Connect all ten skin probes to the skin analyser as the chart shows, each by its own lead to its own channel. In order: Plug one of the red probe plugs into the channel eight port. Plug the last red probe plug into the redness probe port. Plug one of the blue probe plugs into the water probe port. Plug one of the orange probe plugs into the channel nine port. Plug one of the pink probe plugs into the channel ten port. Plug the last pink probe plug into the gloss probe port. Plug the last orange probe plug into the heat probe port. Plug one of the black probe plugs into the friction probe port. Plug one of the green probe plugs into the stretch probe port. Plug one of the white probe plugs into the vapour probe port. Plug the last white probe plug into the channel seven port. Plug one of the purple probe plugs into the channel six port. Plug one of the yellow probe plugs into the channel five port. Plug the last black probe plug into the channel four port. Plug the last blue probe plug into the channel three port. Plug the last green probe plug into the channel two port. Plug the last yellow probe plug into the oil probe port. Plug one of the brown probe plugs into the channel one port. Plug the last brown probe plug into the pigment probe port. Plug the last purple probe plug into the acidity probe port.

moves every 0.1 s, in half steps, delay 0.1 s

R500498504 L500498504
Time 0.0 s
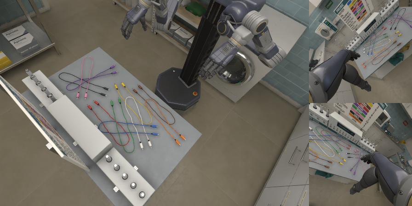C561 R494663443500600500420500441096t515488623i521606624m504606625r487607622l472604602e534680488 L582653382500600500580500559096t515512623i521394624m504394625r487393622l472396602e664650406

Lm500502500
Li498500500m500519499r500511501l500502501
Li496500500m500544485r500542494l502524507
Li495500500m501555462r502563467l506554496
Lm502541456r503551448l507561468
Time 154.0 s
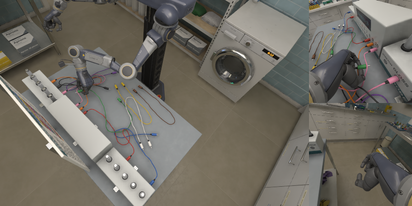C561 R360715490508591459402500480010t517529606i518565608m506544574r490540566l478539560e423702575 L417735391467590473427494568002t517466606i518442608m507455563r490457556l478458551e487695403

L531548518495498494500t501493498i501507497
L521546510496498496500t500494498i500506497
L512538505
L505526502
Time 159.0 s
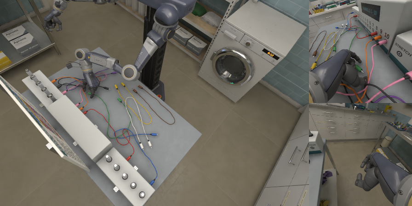C561 R360715490508591459402500480010t517529606i518565608m506544574r490540566l478539560e423702575 L423744394471590468427501568036t517489623i516420625m506456566r490459559l478459553e490701404

L507476505i499495500m500500503r500500503e493462477
L513458512t499507501i500495500m500500506r500500502l500501502e486426460
L519450520t500506501r500500502l500500502e485406456
L525450523r500500502l500500502e485402463
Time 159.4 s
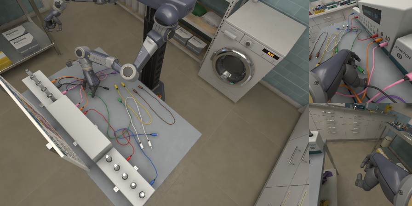C561 R360715490508591459402500480010t517529606i518565608m506544574r490540566l478539560e423702575 L424738396471590468427500568048t515496624i515410626m506457572r490459562l479461556e487688397

L522460518r500500502l500500502e488424477
L514474511r500500502l500500502e493456490
L508488507e495480498
Lr500501501e497490499
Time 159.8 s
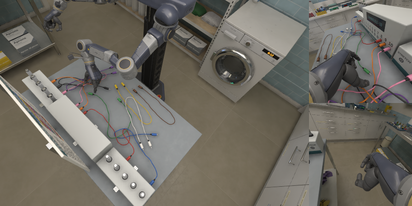C561 R360715490508591459402500480010t517529606i518565608m506544574r490540566l478539560e423702575 L428731399471590469427500568051t515499624i515408626m506456574r490459565l479461559e486677394

L503498501r500501501
hold
Lt500499500
L504496498500504500500t500495497i500507491
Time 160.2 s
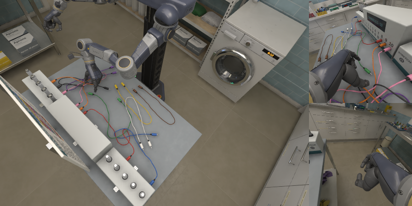C561 R360715490508591459402500480010t517529606i518565608m506544574r490540566l478539560e423702575 L428731399471591469427500568051t515499624i515408626m506456574r490460566l479461559e486676394

L505492497500510500500t500490490i500510486
L506488495500520500500t501487483i501511483
L509486491500530500500i502510490
L511488490501534502500t501490491i502511495
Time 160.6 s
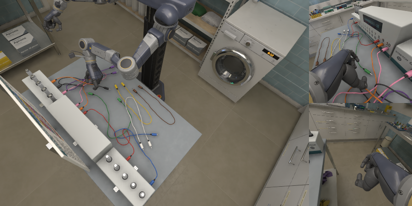C561 R360715490508591459402500480010t517529606i518565608m506544574r490540566l478539560e423702575 L429728398467591473437501578030t516485610i516423609m506456574r490460566l479461559e490674390

L511492490501534502500t501490497i501510499
L509498491500534500500i501505500e537480475
L509500491500536500500t500498499i500503500e539480476
L511498490500538500500t500501500e545480475
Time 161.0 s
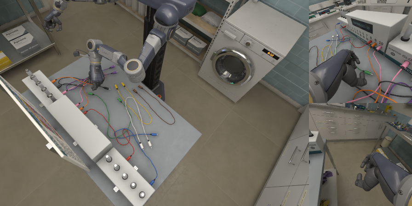C561 R360715490508591459402500480010t517529606i518565608m506544574r490540566l478539560e423702575 L430728397462591482457500590017t517476607i517431608m506456574r490460566l479461559e496671386

L511498490500538500500t500501500e550482475
L510498488500536500500t500501500e553480476
L511500490500536500500t500497499i501504499m500500499r500500499e553484480
L509498491500536500500t500498500i500501500m500500501r499500500e554484482
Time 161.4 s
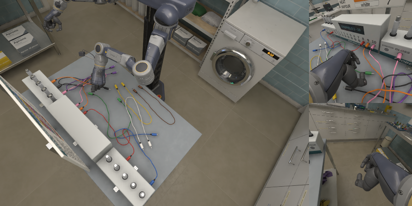C561 R360715490508591459402500480010t517529606i518565608m506544574r490540566l478539560e423702575 L432728395459591495487500599017t517477606i517433607m506456574r490460566l479461559e510666379

L508500489501536502500t500496499i500504499m500500499r500500499e555484485
L508504489501534502500t500499500i499498500m500500501r500500501e556488487
L509508491500534500500e553488489
L508510494500528500500t500500501e543490492
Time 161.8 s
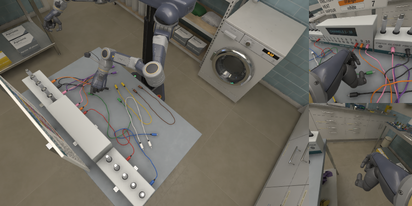C561 R360715490508591459402500480010t517529606i518565608m506544574r490540566l478539560e423702575 L433728393458591504511500599013t517474606i517434607m506456574r490460566l479461559e519664377

L506508495500520500500
L504504498501510502500
L504502498
L503500501500500500500
